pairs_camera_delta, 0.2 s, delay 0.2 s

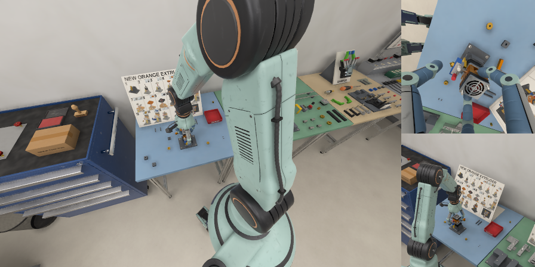R -73 0 694, 0 57 82, -28 -79 55, 63, tips 0 -60 146, 26 14 147, -26 14 147. Base. Camera 678, 0 -58 -82

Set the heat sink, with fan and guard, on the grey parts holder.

position x=-1 y=-2 z=-2 grip=-15 thumb thumb_x=+0 thumb_y=-1 thumb_z=+0 index index_x=-10 index_y=-1 index_z=-3 middle middle_x=+9 middle_y=-2 middle_z=-3 | base forward=+0 left=+0 turn_left=+0.0
